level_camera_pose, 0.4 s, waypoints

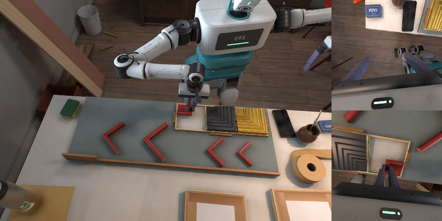R 116 912 576, 0 100 0, -100 0 8, 12. L 706 764 705, 0 100 0, -99 0 -17, 128. Base. Camera 975, -1 85 53, 100 1 0
R529728394500600500400500508012 L676691426500600500401500483128 B500500500

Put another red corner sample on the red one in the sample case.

R528731395500600500400500508009
